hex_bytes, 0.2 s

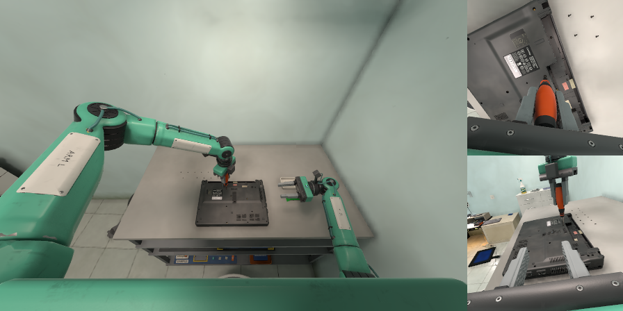R 227 641 389, -99 12 -1, -1 0 100, 50. L -40 631 450, 0 100 0, 54 0 84, 26. Base. Head 0 46. Camera 759, 0 72 69, 100 0 0

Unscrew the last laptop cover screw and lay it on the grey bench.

8008008008008008008BD8047FE8088137F8DB6FFF800800800800800
